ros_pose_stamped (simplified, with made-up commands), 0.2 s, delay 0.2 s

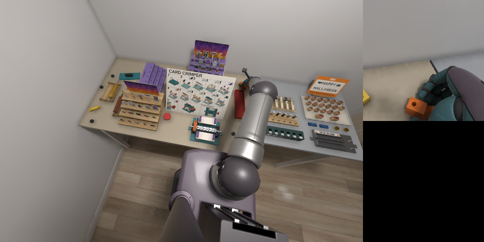R 812 -171 26, 26 31 -92, 77 -64 0, 32, tips 15 23 124, 21 71 126, 4 70 125, -12 71 122, -28 73 109. Base. Camera 4 165 880, 42 8 -90, 19 -98 0
pose: {position: {x: 0.8122, y: -0.1712, z: 0.0259}, orientation: {x: -0.887, y: -0.414, z: -0.187, w: 0.087}}
gripper: {position: 0.0319}
thumb: {thumb_x: 0.0151, thumb_y: 0.0234, thumb_z: 0.1242}
index: {index_x: 0.0210, index_y: 0.0705, index_z: 0.1255}
middle: {middle_x: 0.0039, middle_y: 0.0701, middle_z: 0.1255}
ring: {ring_x: -0.0121, ring_y: 0.0706, ring_z: 0.1217}
little: {little_x: -0.0276, little_y: 0.0727, little_z: 0.1093}
base: {forward: 0.0000, left: 0.0000, turn_left: 0.000}

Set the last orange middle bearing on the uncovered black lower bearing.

pose: {position: {x: 0.8121, y: -0.1717, z: 0.0255}, orientation: {x: -0.887, y: -0.414, z: -0.187, w: 0.087}}
gripper: {position: 0.0213}
thumb: {thumb_x: 0.0151, thumb_y: 0.0284, thumb_z: 0.1242}
index: {index_x: 0.0210, index_y: 0.0645, index_z: 0.1255}
middle: {middle_x: 0.0039, middle_y: 0.0650, middle_z: 0.1255}
ring: {ring_x: -0.0121, ring_y: 0.0656, ring_z: 0.1217}
little: {little_x: -0.0276, little_y: 0.0677, little_z: 0.1093}
